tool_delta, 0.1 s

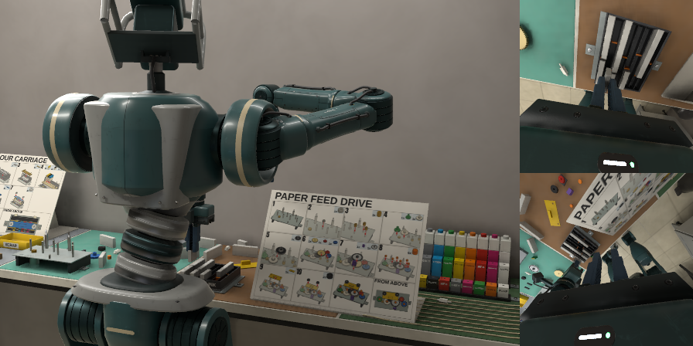R 21 293 1685, 0 100 -2, 59 -1 -81, 19. L -179 504 1752, -1 100 0, 94 1 -35, 8. Base. Camera 1408, 0 17 99, 100 -1 0

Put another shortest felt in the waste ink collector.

R500500500 L488549503499500499492 B500500500
